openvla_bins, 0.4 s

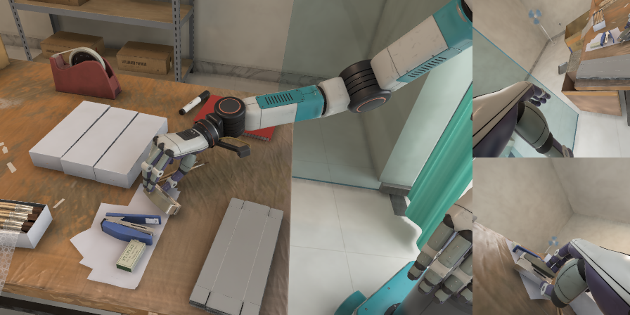R -159 56 690, -53 85 8, -51 -24 -83, 25, tips 16 27 121, 24 68 123, 7 66 122, -8 28 65, -16 31 56. L 265 125 442, -8 77 64, 80 -33 50, 93, tips 15 10 122, 21 -103 119, 4 -105 123, -13 -106 119, -28 -101 98. Camera 525, 8 -77 -64

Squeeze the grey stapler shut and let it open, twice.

132 140 146 128 128 129 18 128 128 127 128 129 128 127 128 127 127 128 127 128 128 128 128 128 128 128 128 128 255 128 128 128 128 128 128 128 128 128 128 128 128 128 128 128
